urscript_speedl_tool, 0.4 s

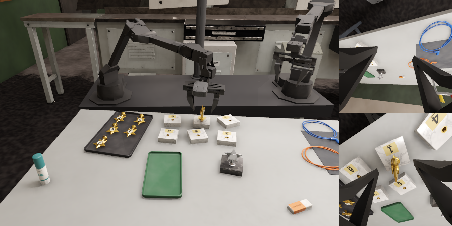R 125 453 838, 0 100 -1, 96 0 -28, 66. L 461 367 907, -21 93 -30, 82 0 -57, 66. Camera 526, 0 49 87, 100 0 0

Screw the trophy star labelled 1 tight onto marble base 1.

speedl(in_tool([0.000, 0.001, 0.000, 0.00, 0.00, -1.98]), a=5) # right
rq_move(1) # right
speedl(in_tool([0.000, 0.000, 0.000, 0.00, 0.00, 0.00]), a=5) # left
rq_move(0) # left
